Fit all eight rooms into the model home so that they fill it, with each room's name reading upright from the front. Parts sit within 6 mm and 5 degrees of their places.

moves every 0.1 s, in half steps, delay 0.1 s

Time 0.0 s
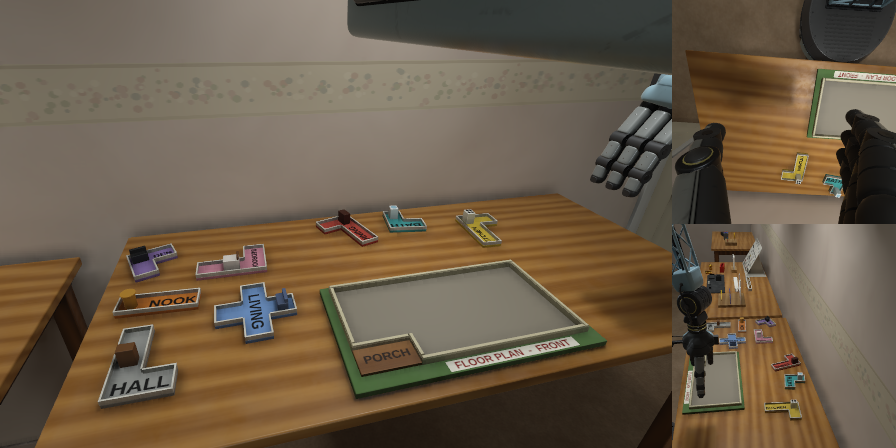C527 R640556398500600499403500475152t500408676i530590678m500590678r470590678e628379359

hold
Ri500503499r500503499
Ri500513494r500513494
Ri500520490r500520490
Ri500528482r500528482
Ri500522485r500522485
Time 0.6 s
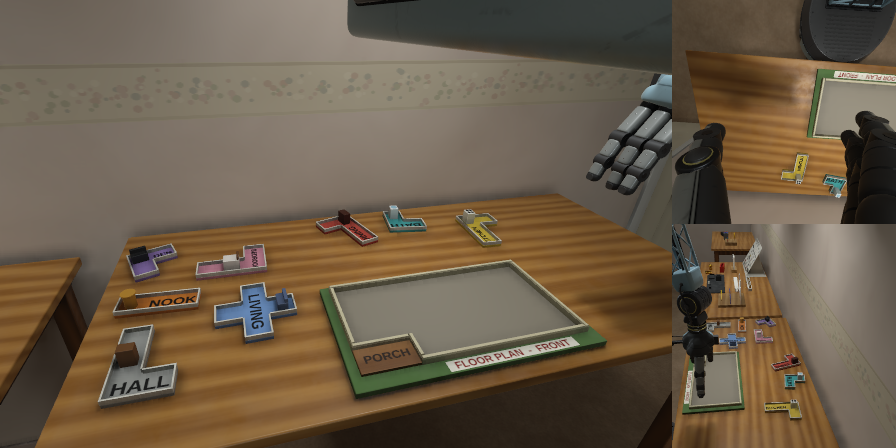C527 R640556398500600499403500475152t500408676i530605672m500590678r470605672e628379359

Ri500515489r500515489
Ri500508494r500508494
hold
hold
R487500501500502500500t500504500m500497500
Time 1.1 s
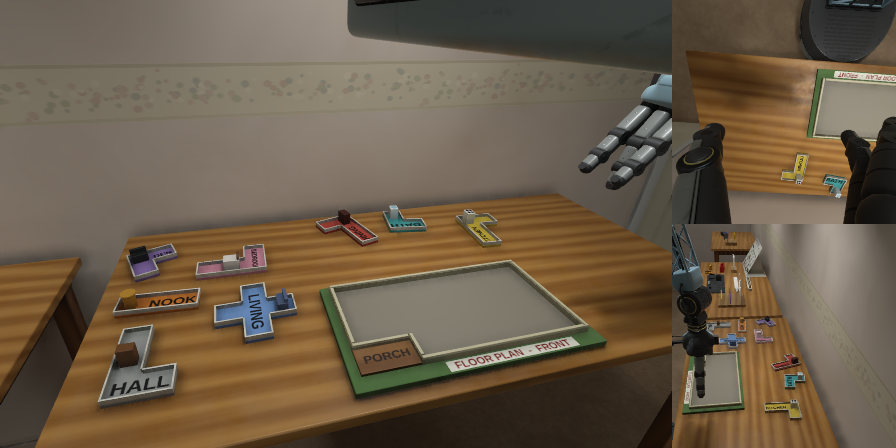C527 R640556398500600499403500475152t500407676i530624658m500590678r470624658e628379359

R469500504500504500500t500507500m500493500
R436500510500508500500t500510500m500490500
R404500514500514500500t500511500m500489500
R380500517500520500500t500510499m500490499
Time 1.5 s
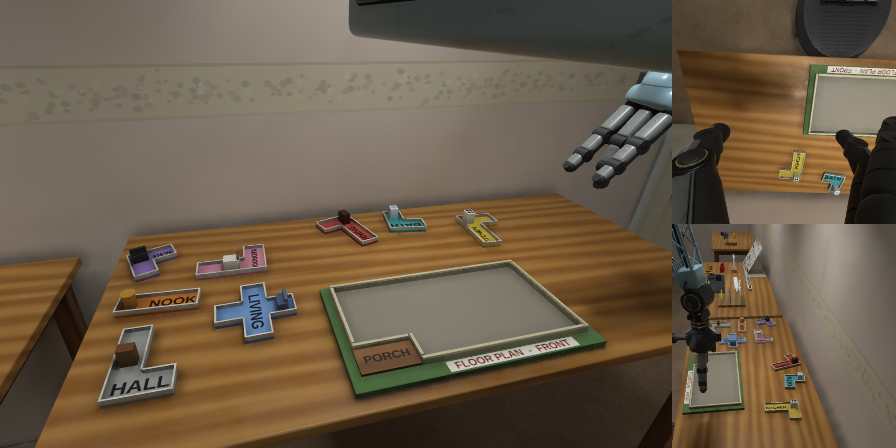C527 R632556399500600499402500479142t500416676i530624658m500581679r470624658e624378361

R369500516499524501500t500508499m500490499
R367500518499526501500t500507499m500490499
R366500516500528503500t500506500m500489500
R367498518501530501500t500507500m500489500
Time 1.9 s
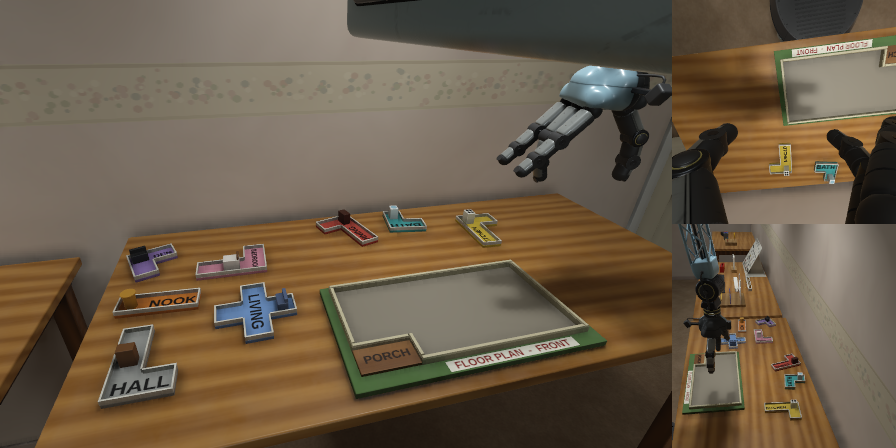C527 R606556402499600499400499496120t500425676i530624658m500569678r470624658e605376370

R367498518501530501500t500507500m500488500
R367500518500532503500t500508500m500488500
R370500518500534503500t500509500m500488500
R372500517500534503500t500509500m500488500
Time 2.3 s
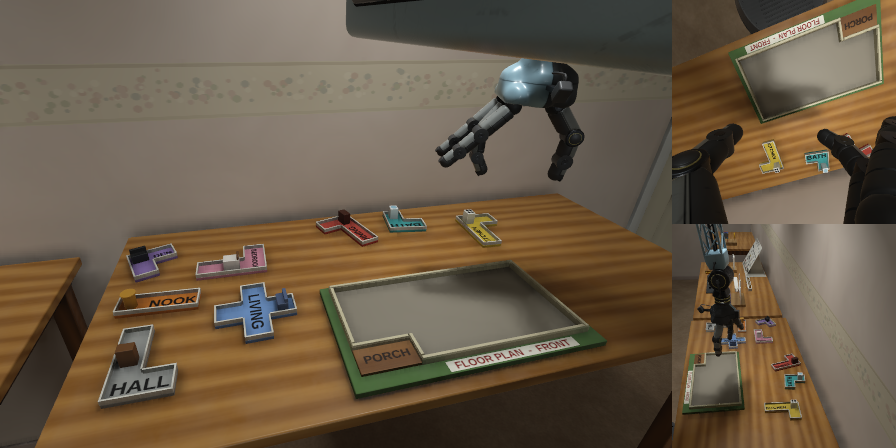C527 R580556406498600500402498518098t500433676i530624658m500555678r470624658e584375375

R370500518501534501500t500509500m500488500
R370500518501536501500t500509500m500488500e385504502
R372500517500538503500t500509500m500489500e386506496
R373498515500536503500t500510500m500495500e389506490
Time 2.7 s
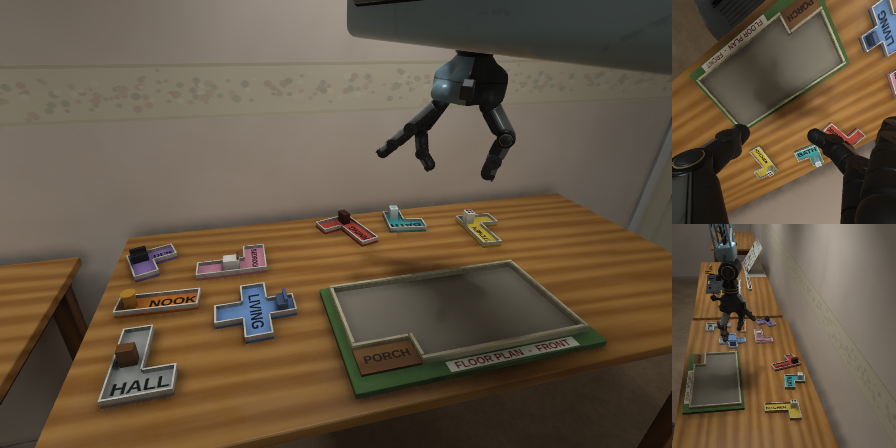C527 R554556410498600501409498542075t500442676i530624658m500541678r470624658e561376377

R373498515501536501500t500509500m500496500e390508486
R372500517501536501500t500510500
R372502517501536501500t500511500
R372500517501536501500t500507500m500499500
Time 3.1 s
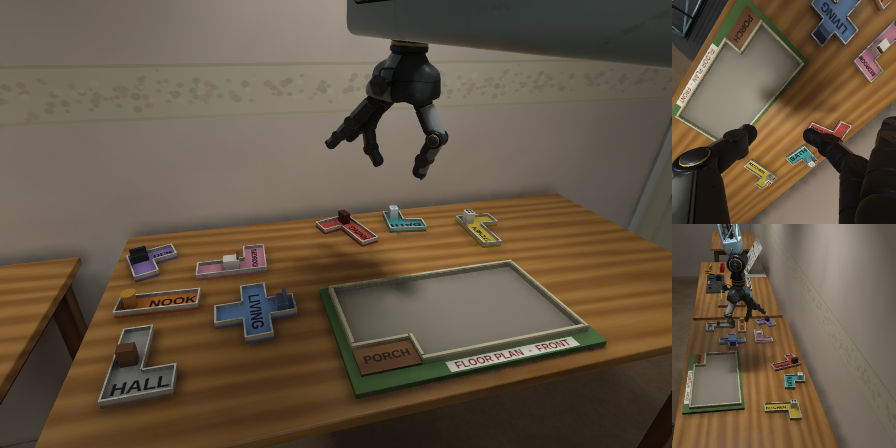C527 R529556413498600502424497564060t500453676i530624658m500536678r470624658e539377374

R372498517501536501500t500507499i500499500m500486497r500499500
R369498516501534501500t500501500i500501499m500499500r500501499
R369500516501532501500t500504500
R369500516501532501500t500504500i500505496r500505496
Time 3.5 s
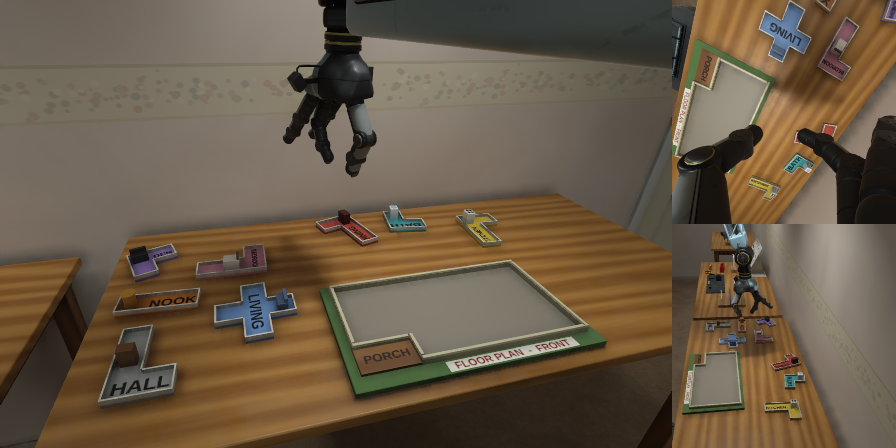C527 R503556416498600503442496581047t500459676i530621661m500530677r470621661e517381368

R369500516501532501500
R369500516501530501500i500502498r500502498e399540449
R367500518501528501500
R369514516503524500500
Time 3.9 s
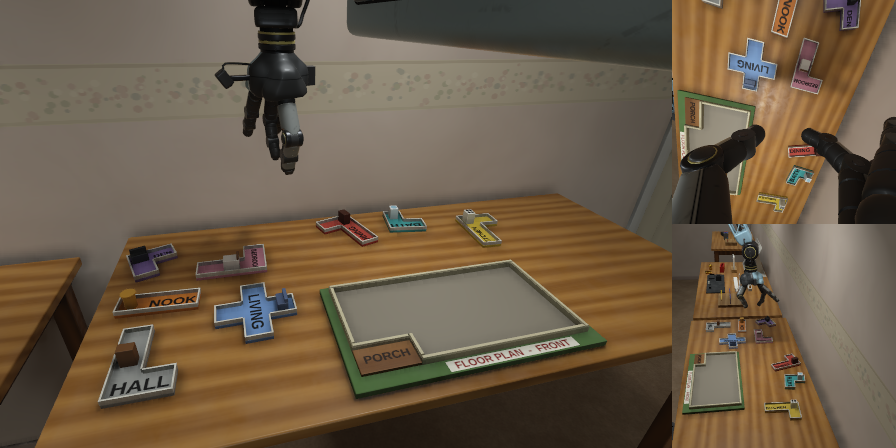C527 R477556420498600504461496592048t500462676i530625657m500534678r470625657e496388359

R376536515503520500500
R397570512501516501500
R423600511501512501500
R450624508501508501500
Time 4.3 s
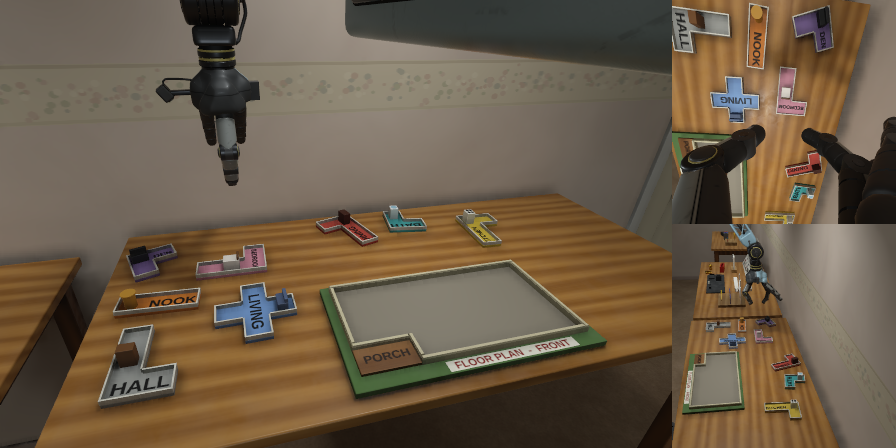C527 R454565423499600504475496597048t500463676i530624657m500534678r470624657e479402352

R467634506
R484626504501502501500e480606526
R494608503e486592521
R501580501
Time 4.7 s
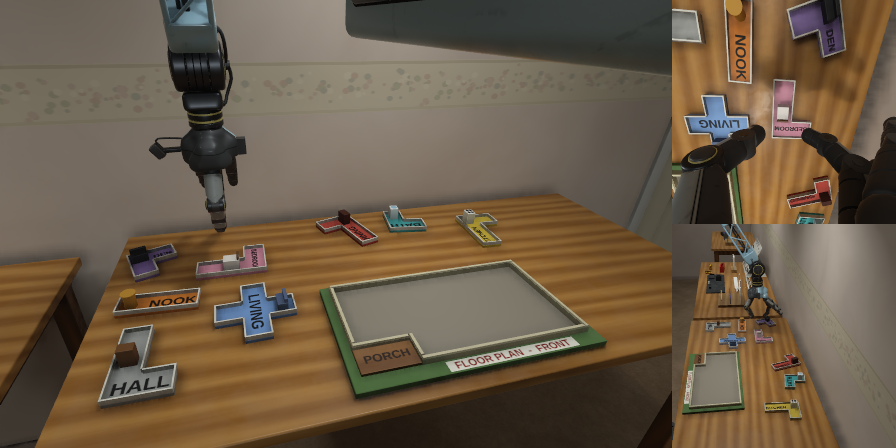C527 R447590424500600504478496597048t500463676i530624657m500534678r470624657e472425356

R503556500
R503534500
R503522500501500501500
R501510501
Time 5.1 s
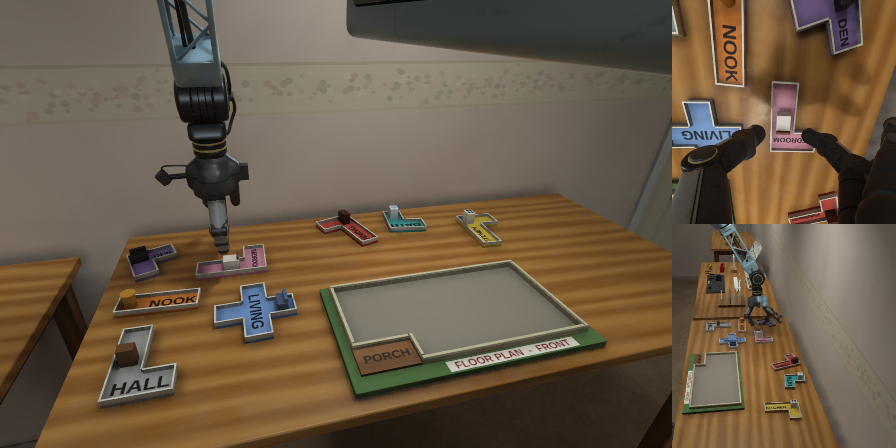C527 R447600424499600505477495597048t500463676i530624657m500534678r470624657e471436359

hold
hold
R501500499
hold
hold
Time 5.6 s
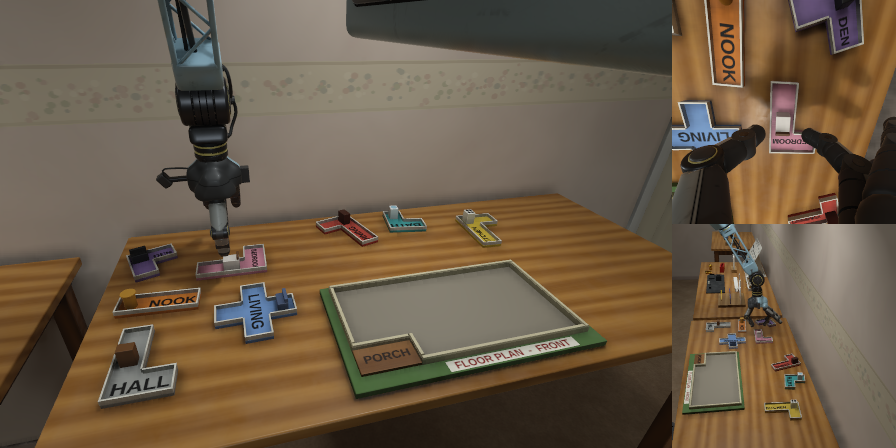C527 R447601424499600505478495597048t500463676i530624657m500534678r470624657e471437359

hold
R504504502t500504500m500497500
R508512503500502500500t500507500m500493500
R511530506t500510500m500490500
R510544505500502500500t500512500m500489500
R506548503t500508500m500493500
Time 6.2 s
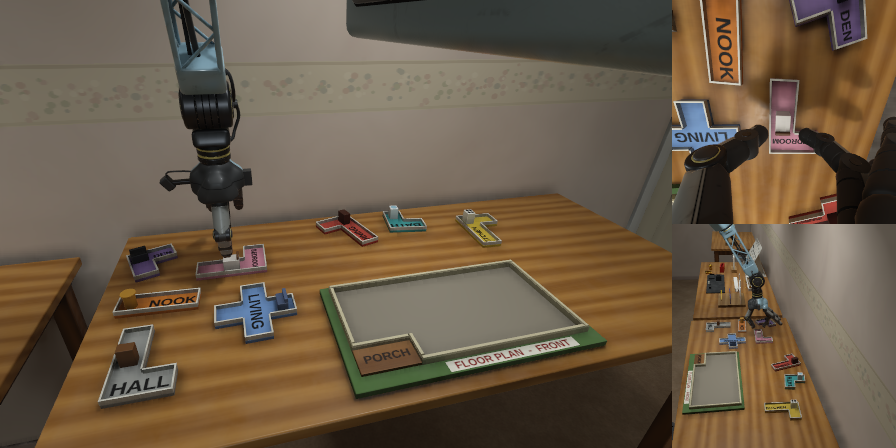C527 R448604424499600505478495598037t500468676i530624657m500529678r470624657e472439360

R503542500t500507498i500498502m500489497r500498502
R500530500t500501500i500500499m500499500r500500499
R500520500t500503501m500498501
Rt500503499i500499500m500495499r500500499
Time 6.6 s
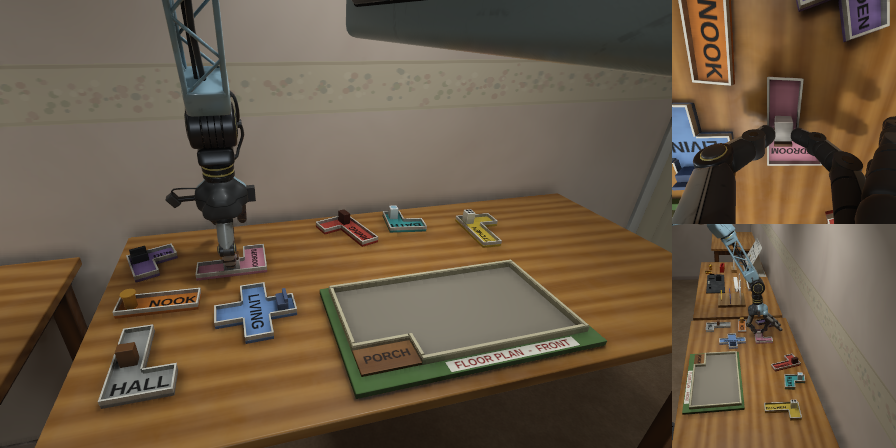C527 R449612425499600505479495598020t500476675i530623658m500519676r470623658e472447362

Ri500498502m500491497r500498502
R500500500t500506498i500499502m500488496r500499502
Rt500507498i500497503m500488496r500498503
Rt500508498i500493505m500488496r500493505
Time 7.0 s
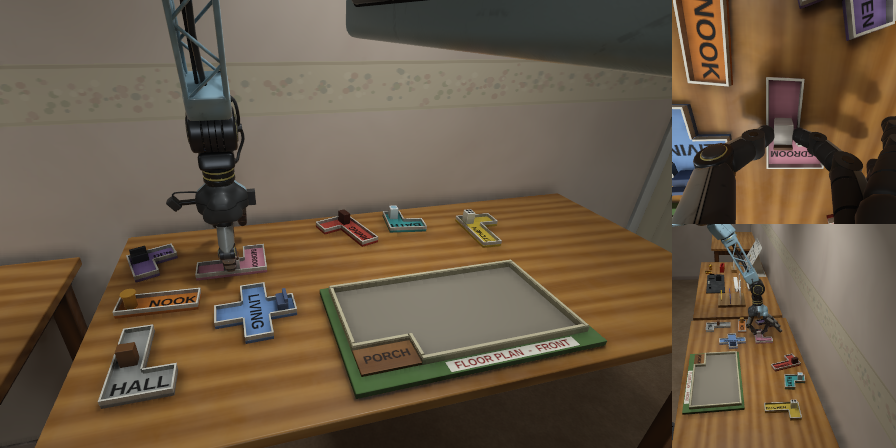C527 R449614425499600505479495598021t500476676i530623658m500521678r470623658e472448362

R501498501t500509497i500495504m500487495r500495504
R501490501t500510497i500493505m500485495r500496503
R500480500i500495504m500484495r500495504
R500464500t500511497i500494504m500483494r500493505
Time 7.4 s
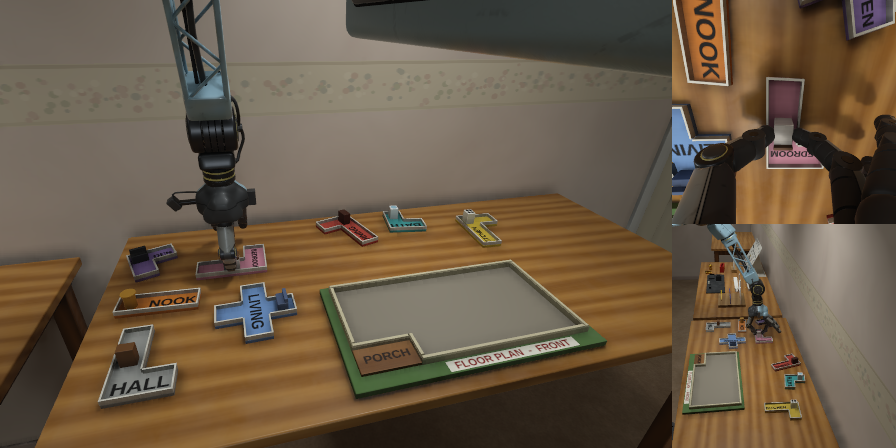C527 R449614425499600505479495598021t500476676i530617663m500520678r470618663e472448362

R501456499t500512496i500496503m500482493
R500468500i500496502m500481492r500495503
R500486500t500513496i500496502m500480492r500496502
Rt500514495i500496503m500479491r500496503
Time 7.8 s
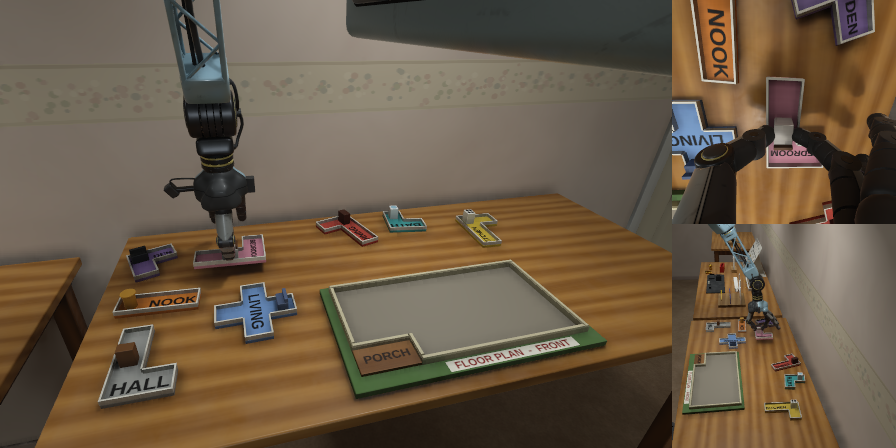C527 R449606425499600505479495598020t500476676i530611667m500520678r470611667e472441362

Rt500515495i500496502m500478491r500496503
Ri500496503m500476490r500496503
R503484500t500516494i500495503m500475489r500496502
R507458499
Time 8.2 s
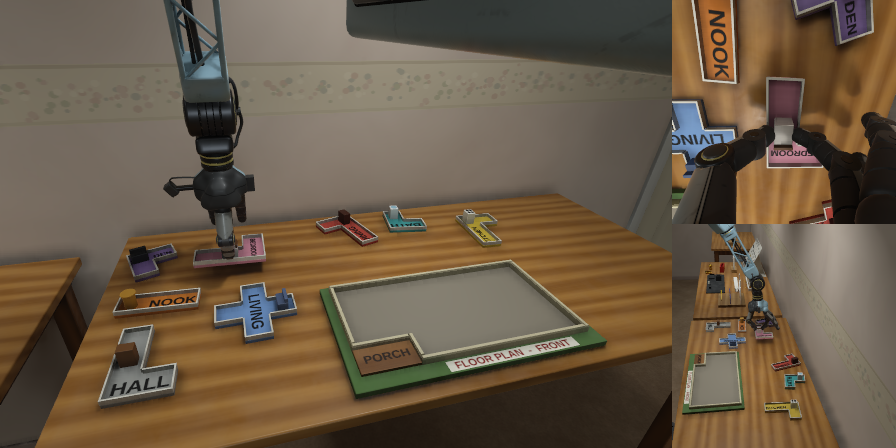C527 R449606425499600505479495598020t500477676i530606670m500520678r470606671e472441361

R530436497500496500500t500517493i500495502m500473488r500496502
R568428492500488500500t500518493i500495502m500472487r500495503
R605442488500480500500i500495502m500471487r500494503e562408535
R627466485500472500500t500519492i500496502m500470486r500495503e580422552
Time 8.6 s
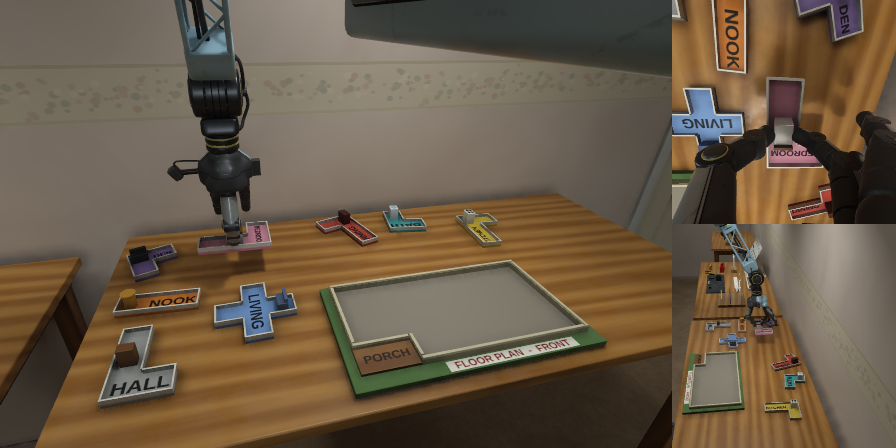C527 R455596424499600505475494597020t500477676i530600673m500520678r470602673e476429363

R637488481499466499500
R637498481499462499500i500497502r500497501
R634500484499460499500
R633498482499458499500
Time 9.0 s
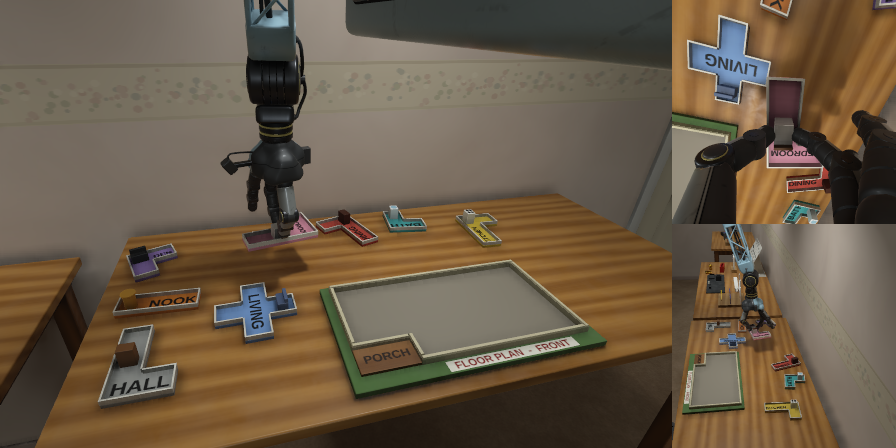C527 R481592420497600505454494589019t500477675i530596675m500520678r470597676e494416375

R630500482499456499500
R630500482500456497500
R631500484500454497500
R628500483499454499500
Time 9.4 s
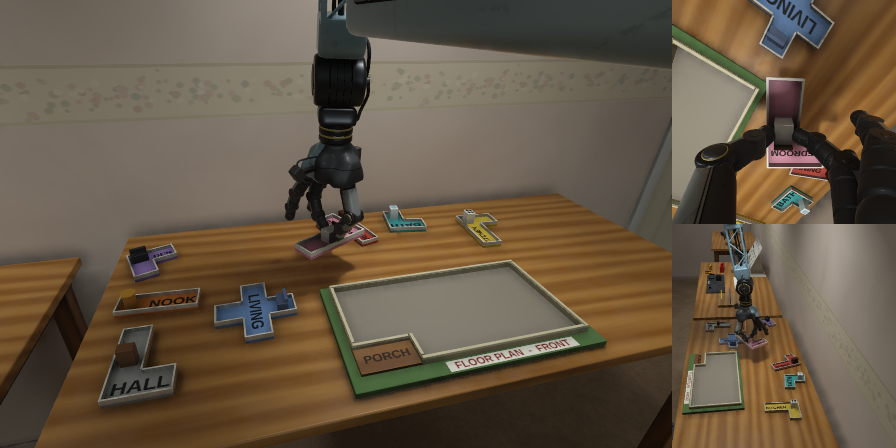C527 R507592417497600505430494571019t500477675i530595676m500520678r470595676e518411387

R628500483500454500500
R628500483500454500500
R630498482500454500500
R628498483499454499500
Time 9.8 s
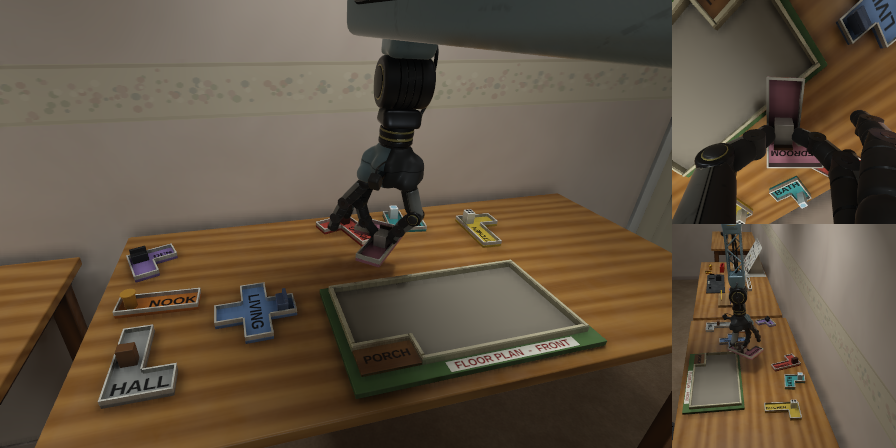C527 R532592413496600504410494544019t500477675i530595676m500520678r470595676e543409395

R630500482499456499500
R631500481500456497500
R633500482501458499500
R633500482500460500500
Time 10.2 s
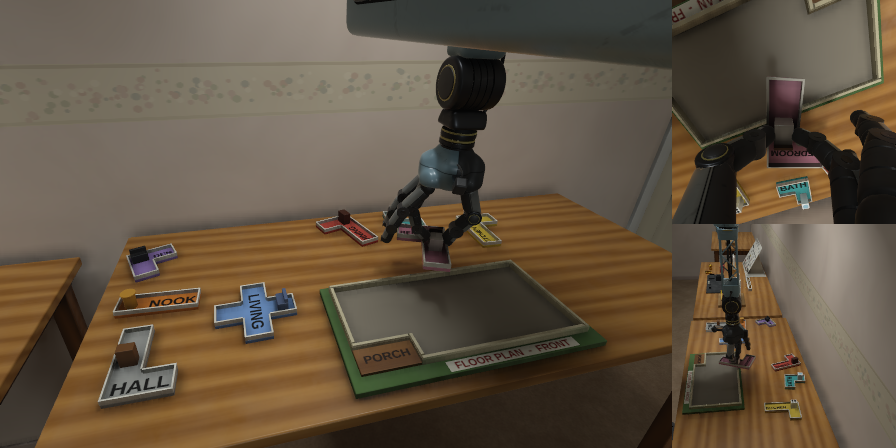C527 R558592410495600502401495514019t500477675i530595676m500520678r470595676e567408397

R634502481500464500500
R637506481500466500500
R624516482501472499500
R605530485501480499500
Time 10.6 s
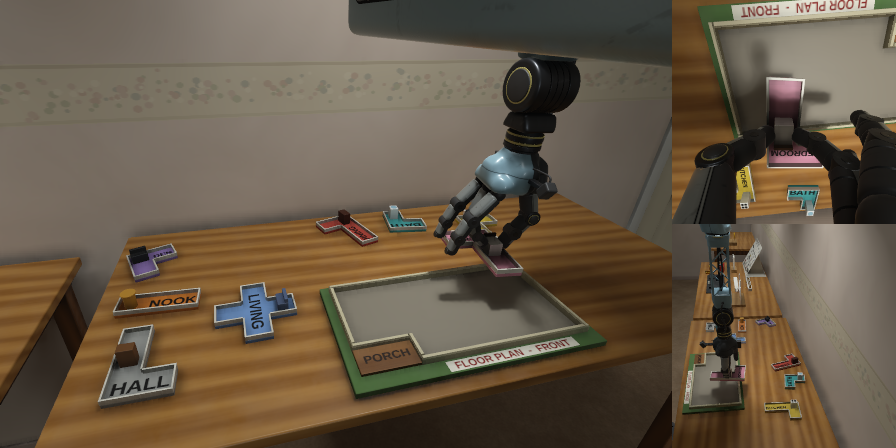C527 R584592406494600501401495487019t500477675i530595676m500520678r470595676e592408394

R571538489500488500500
R537540496
R513534499
R500524500
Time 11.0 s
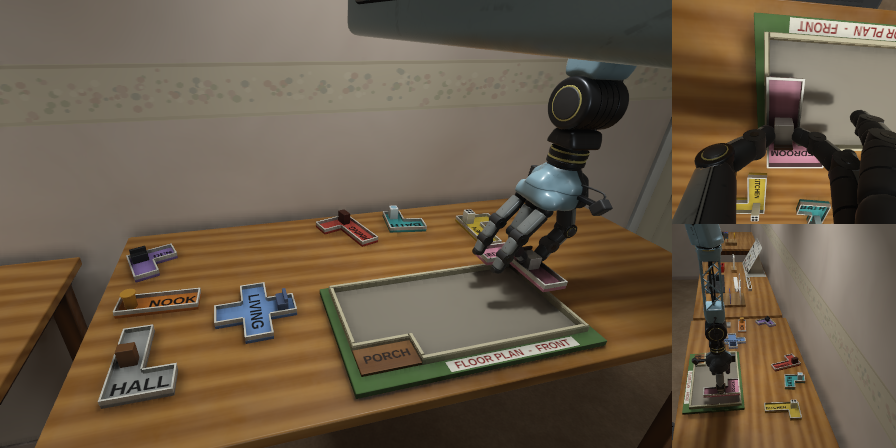C527 R600599404494600500403494477019t500477675i530595676m500520678r470595676e608415393

R499512501501500499500
hold
hold
R499500499
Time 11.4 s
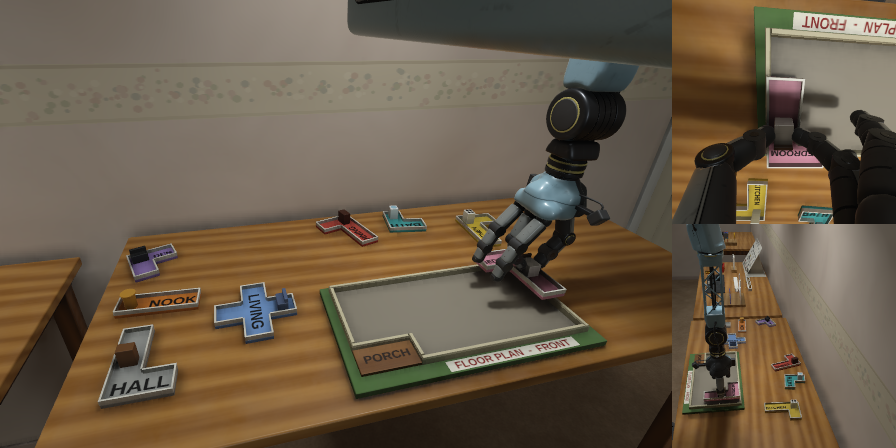C527 R601602404494600501403495477019t500477675i530595676m500520678r470595676e607418394

hold
hold
R500500500500498500500
hold
hold
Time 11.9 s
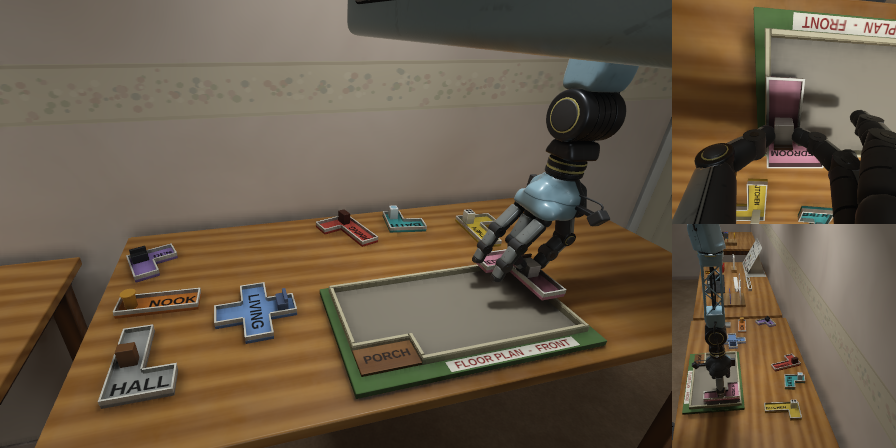C527 R600602404494600501403495476019t500477675i530595676m500520678r470595676e606418394

R497502494
R493508490
R495514491
R497518497
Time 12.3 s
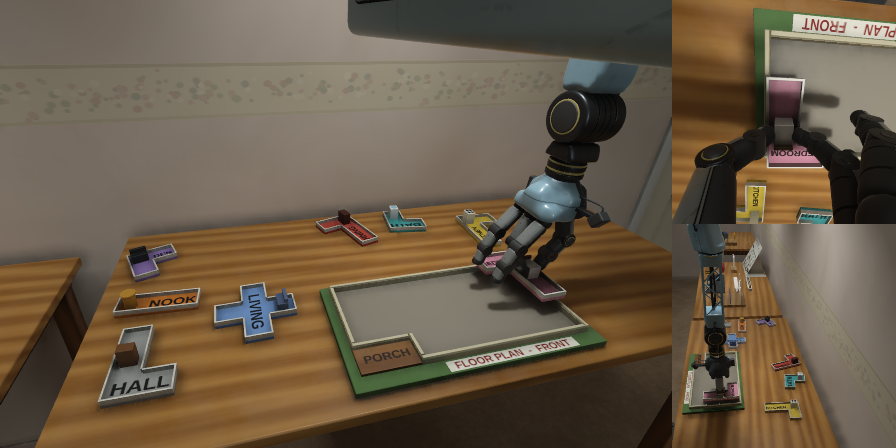C527 R600603403494600501403495476019t500477675i530595676m500520678r470595676e606419395

R501518499
R501518499
R500518500
R500516500
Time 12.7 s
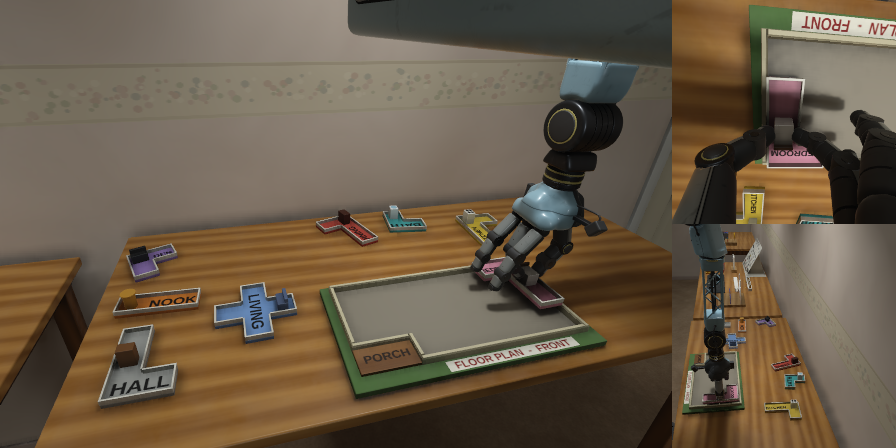C527 R600607402494600501403495476019t500477675i530595676m500520678r470595676e605422396

R501512501
R500508503
R501504504
R503502506
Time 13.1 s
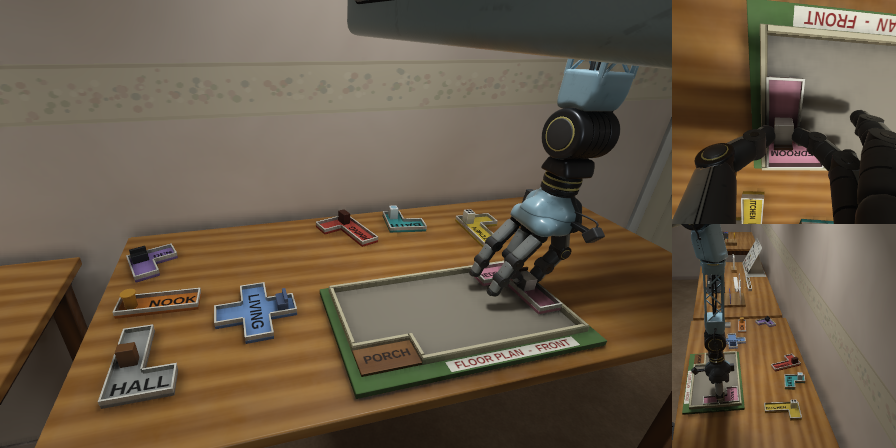C527 R600610403494600501403495476019t500477675i530595676m500520678r470595676e605425397

hold
R503500503
Rt500518493i500499500m500469485r500499501
hold
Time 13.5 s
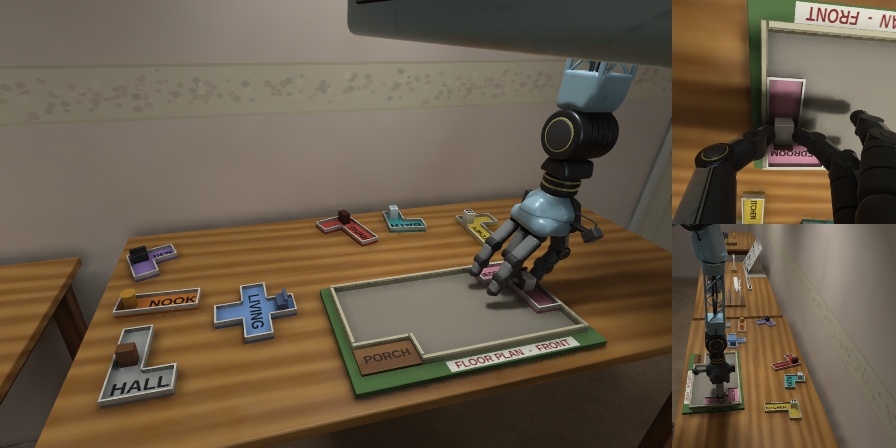C527 R600610404494600501403495476019t500477675i530595676m500520678r470595676e606426397

hold
R500500500t500509497m500483494
Rt500501500i500501500m500499500r500501499
R500502500t500499500m500501500
hold
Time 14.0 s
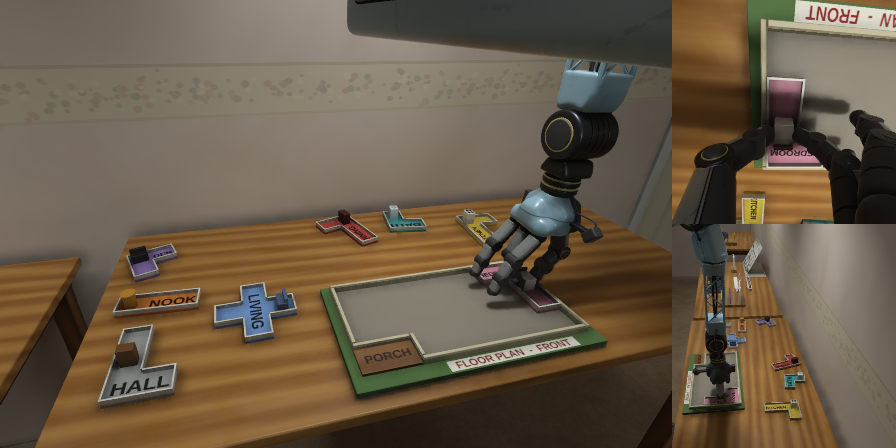C527 R600610404494600501403495476022t500476676i530595676m500521678r470595676e606426397

R500500500t500499499m500500499
Rm500500499
Rt500495500i500502499m500504500r500502499
R500496500t500490500i500515492m500510500r500514493
R500480500t500487500i500517491m500513500r500520488
R496458498t500491500i500516490m500510500r500519488
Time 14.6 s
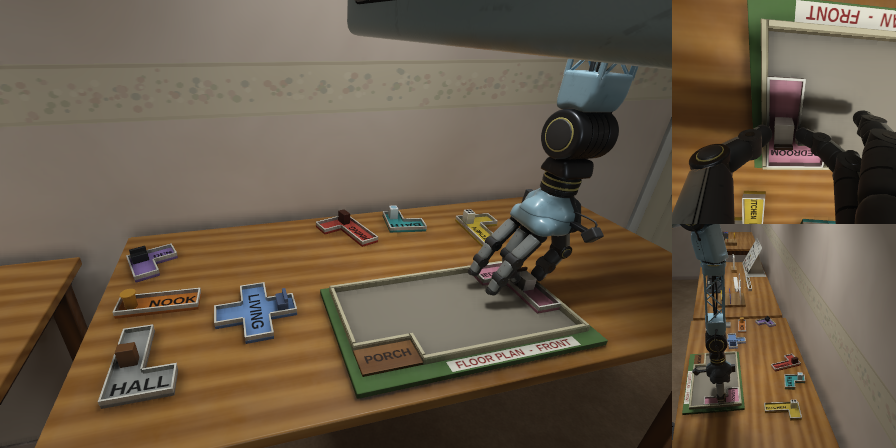C527 R600610404494600501403495476035t500470675i530602673m500528678r470603672e606426397

R475434493i500515489m500505500r500516489
R447424486i500513490r500510492
R406440477i500511492r500507494
R378466470
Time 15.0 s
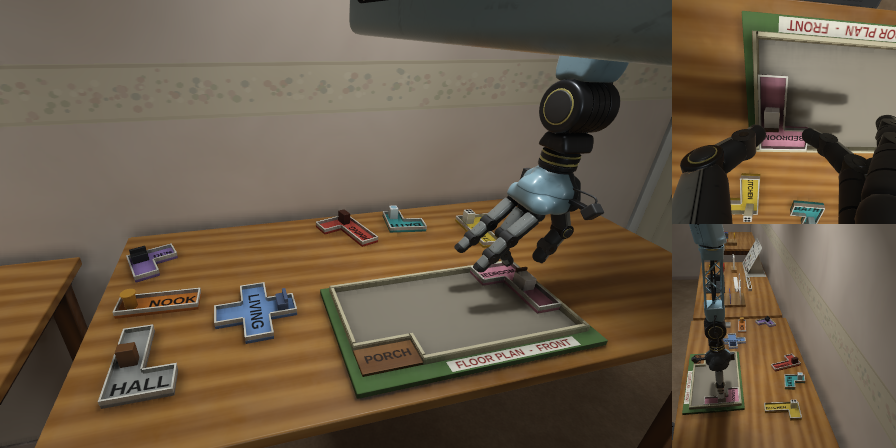C527 R594597402494600501403495476049t500463675i530621660m500535678r470621660e601414395

R364488467r500505496e367486518
R364496467i500501499r500505496e366496514
R364500464i500502498e364500508
R364500464499500501500r500503497e357502500
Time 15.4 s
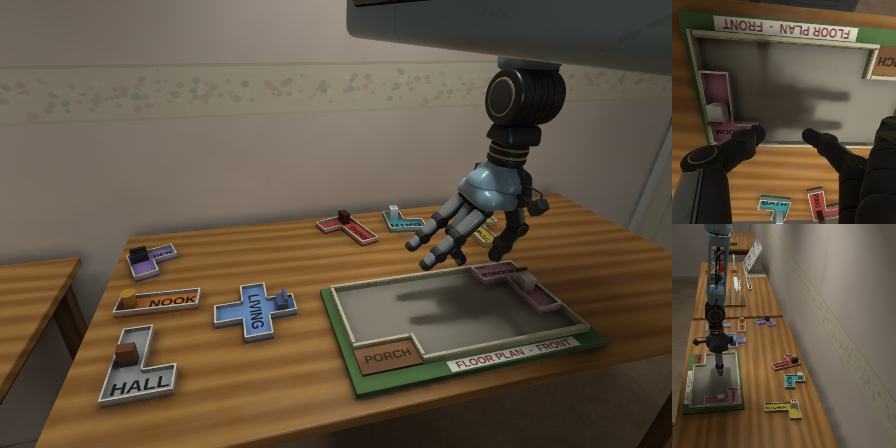C527 R568594395495600501403495476049t500463675i530623659m500535678r470623659e576410397

R362500464e360502492
R364500464i500503497e366500484
R364500464
R363500465
